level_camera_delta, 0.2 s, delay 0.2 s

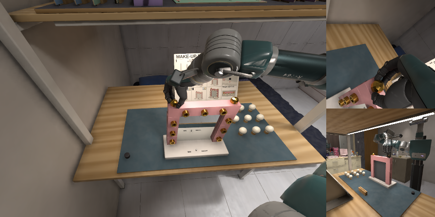R 41 306 338, 0 100 0, -60 0 80, 20, tips 15 31 124, 24 67 125, 6 65 125, -10 41 65, -22 39 59. Base. Head -17 45. Camera 593, 0 71 71, 100 0 0

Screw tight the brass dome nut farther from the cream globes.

R499500498500586500482t503525490i498485495m500486494r499500495l501500496
